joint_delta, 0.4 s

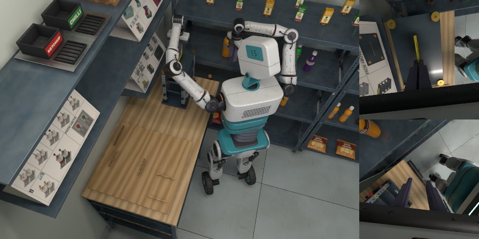R joints 140 10 -101 83 -42 96 145, 368 -3 374, 0 0 -100, -96 -26 0, 38. L joints 147 41 -127 72 -53 108 -8, 459 338 400, 0 0 -100, -51 -86 0, 2. Torso joints 392. Base. Camera -896 640 1727, 54 -12 -83, -23 -97 -1

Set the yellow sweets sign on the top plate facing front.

R500499500499500500500500 L497513498524492486508498 B500500500
